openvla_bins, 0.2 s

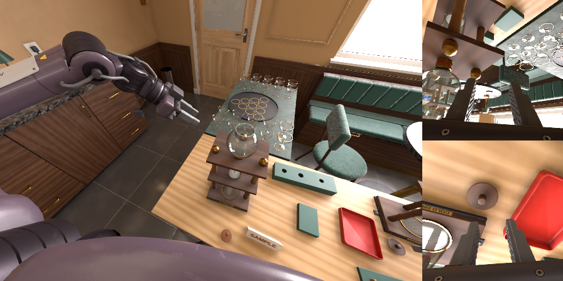R 756 386 501, 0 43 90, -100 1 -1, 32. L -55 -80 469, 70 38 61, -15 -75 65, 40. Base. Head 11 49. Camera 745, 0 -66 -76

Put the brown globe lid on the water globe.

140 140 139 126 130 133 74 128 128 128 128 128 128 92 128 128 128 128 128
